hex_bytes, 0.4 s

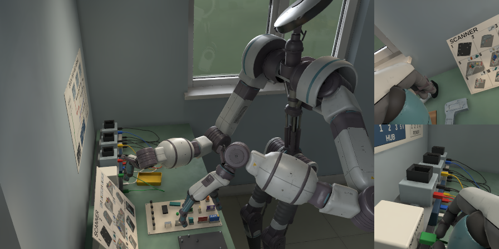R -304 1080 1405, -44 90 -2, -9 -2 100, 0, tips 23 44 133, 27 73 136, 9 55 88. L 56 857 912, 0 100 0, 89 0 46, 119, tips 21 14 152, 30 -130 154, 6 -130 154. Base. Camera 1911, 0 49 87, 100 -1 0

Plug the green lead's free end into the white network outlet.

8517C0828800800800FED8038007F48008008008018017CF8008008008008008000008008008008008008008008008007FC8017FE
